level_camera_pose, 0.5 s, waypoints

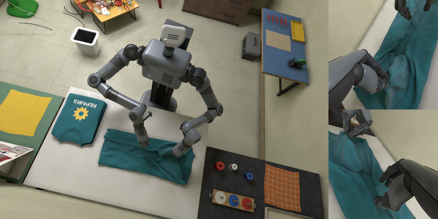R 24 1194 267, 4 99 -11, 33 -11 -94, 34, tips 17 21 123, 26 73 124, 6 72 124, -15 73 121. L 238 1201 212, 11 99 10, 70 -15 70, 0, tips 15 -38 124, 24 -50 125, 6 -49 125, -13 -47 121. Base. Camera 1324, 12 92 38, 99 -13 0
R506798317504599489533489406034t500500500i500500500m500500500r500500500 L559800303511599510570485570000t500500500i500500500m500500500r500500500 B500500500

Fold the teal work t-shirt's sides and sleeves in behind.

Rt500499500m500501500 L564802315512599509581485557000t508458476i498526486m500513493
